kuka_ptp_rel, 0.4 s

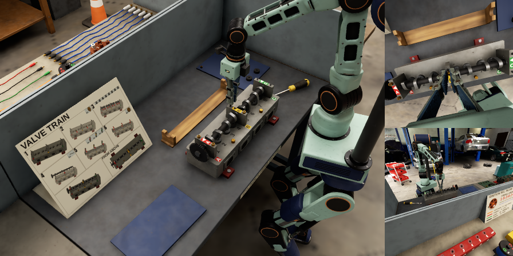R joints 39 4 48 120 -3 58 -153, 391 47 189, -1 0 -100, -28 -96 0, 9. Torso joints 356. Base. Camera 159 1109 1140, 24 -65 -72, -94 -34 0

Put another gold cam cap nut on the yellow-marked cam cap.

PTP_REL {A1 -0.01, A2 0.15, A3 0.00, A4 0.15, A5 -0.14, A6 -0.26, A7 0.10}
GRIP(0.4)
